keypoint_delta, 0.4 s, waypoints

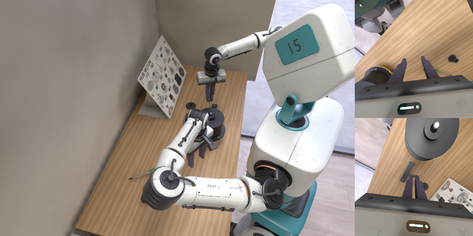R 130 904 920, 0 100 0, -99 0 -14, 8. L 45 891 548, 0 100 0, -74 0 -67, 52. Base. Camera 1052, -3 75 66, 100 4 0

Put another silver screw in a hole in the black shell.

R454462437490499507510499495 L500500500
